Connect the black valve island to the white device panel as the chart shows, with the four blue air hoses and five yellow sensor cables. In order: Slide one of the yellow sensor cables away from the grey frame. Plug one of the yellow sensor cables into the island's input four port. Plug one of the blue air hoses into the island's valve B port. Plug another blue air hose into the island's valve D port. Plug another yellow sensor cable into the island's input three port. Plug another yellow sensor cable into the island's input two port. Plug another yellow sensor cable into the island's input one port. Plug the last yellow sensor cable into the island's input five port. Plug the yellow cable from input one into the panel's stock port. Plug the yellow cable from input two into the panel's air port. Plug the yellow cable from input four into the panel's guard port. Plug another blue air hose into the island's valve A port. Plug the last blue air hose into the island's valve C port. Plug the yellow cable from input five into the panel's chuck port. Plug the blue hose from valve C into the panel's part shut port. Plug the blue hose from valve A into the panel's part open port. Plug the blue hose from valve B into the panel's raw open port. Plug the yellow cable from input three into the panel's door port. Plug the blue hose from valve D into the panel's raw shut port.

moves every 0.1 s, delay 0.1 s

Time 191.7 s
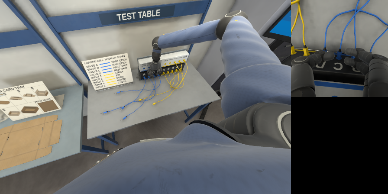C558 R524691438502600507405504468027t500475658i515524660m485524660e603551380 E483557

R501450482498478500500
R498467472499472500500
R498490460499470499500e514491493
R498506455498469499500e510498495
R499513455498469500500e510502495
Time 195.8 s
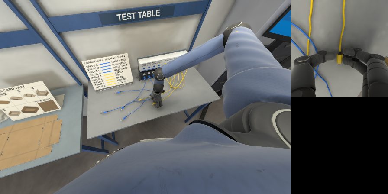C558 R522709363499600500549500413015t500480659i515518660m485518660e611562376 E483557

Rt500503500i500495500m500495500
Rt500504500i500495500m500495500
R499498499t500504500i500495500m500495500
Rt500499500i500495500m500499500
R499498499t500500499i500500499m500499499
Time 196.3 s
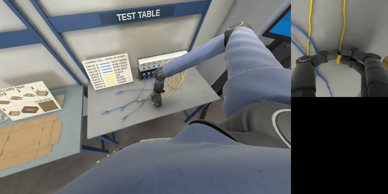C558 R522709363498600499549500413005t500484659i515511660m485512661e613562376 E483557

R500493499t500508494i500495496m500493495
R501487500t500517489i500489492m500487492
R502477502501503500500t500522486i500484490m500482489
R504469505501507500500
R511463514501513500500t500522486i500484490m500481489e522476490
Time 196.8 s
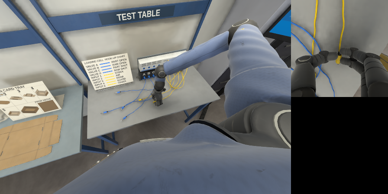C558 R523702364498600500546501411004t500484658i515509659m485512660e615559375 E483557

R518461524501518500500i500483489m500480488e529473486
R523462532501522500500t500522485e532477482
R526466536502525500500e530481481
R527469537502526499500
R526471537502527499500
